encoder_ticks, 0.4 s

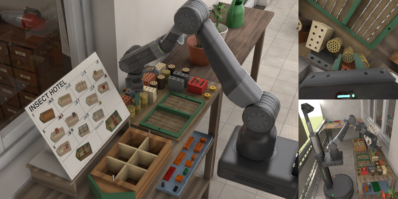R joints 0 49 77 0 54 -37, 614 -68 916, 0 0 -100, -60 80 0, 36. Torso joints 492. Base. Camera -94 1282 1995, 35 -74 -58, -90 -43 0
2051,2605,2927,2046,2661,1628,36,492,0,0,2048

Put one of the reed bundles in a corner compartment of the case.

2051,2547,2905,2046,2740,1628,26,492,0,0,2048
